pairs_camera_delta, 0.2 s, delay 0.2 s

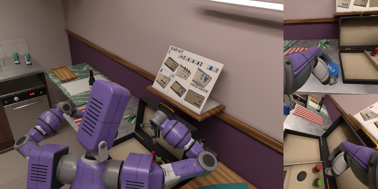R 69 249 1343, 2 89 45, -1 -45 89, 29, tips 15 25 124, 21 69 126, 4 69 125, -12 69 122. L -308 208 1506, 41 90 16, -58 39 -72, 46, tips 15 -14 124, 21 -74 126, 4 -76 125, -12 -70 122. Base. Camera 1077, 0 -88 -48

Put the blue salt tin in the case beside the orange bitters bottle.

R: position x=-1 y=+0 z=+0 grip=-1 thumb thumb_x=+0 thumb_y=+0 thumb_z=+0 index index_x=+0 index_y=+0 index_z=-1 middle middle_x=+0 middle_y=-1 middle_z=+0 | L: position x=-1 y=+0 z=+0 grip=-15 thumb thumb_x=+1 thumb_y=-23 thumb_z=-4 index index_x=-1 index_y=+15 index_z=-3 middle middle_x=+1 middle_y=+7 middle_z=-1 ring ring_x=+0 ring_y=+0 ring_z=+0 | base forward=-6 left=-15 turn_left=+1.8
